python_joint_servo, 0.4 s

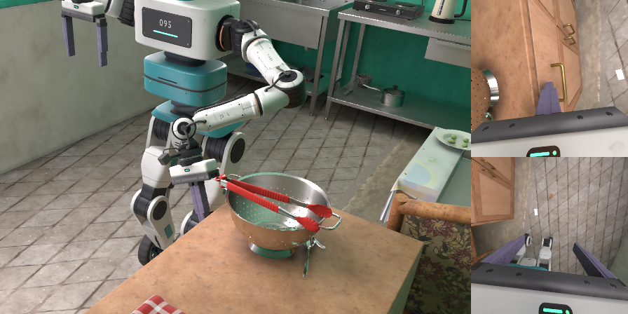R joints 116 36 -85 110 -63 101 -103, 367 -126 1117, 0 0 -100, 0 -100 0, 128. L joints 73 58 -96 99 51 -84 49, 491 426 815, 18 45 -87, 3 -89 -45, 0. Torso joints 366. Camera 1371 1025 1597, -76 -45 -47, -54 84 7
right.servo_j([2.024, 0.629, -1.481, 1.913, -1.097, 1.770, -1.792])
right.gripper.move(0.128)
left.servo_j([1.282, 1.008, -1.669, 1.732, 0.884, -1.474, 0.851])
left.gripper.move(0.000)
torso.move(0.366)

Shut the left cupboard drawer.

right.servo_j([2.025, 0.628, -1.481, 1.914, -1.097, 1.770, -1.791])
left.servo_j([1.283, 1.016, -1.669, 1.726, 0.875, -1.471, 0.841])
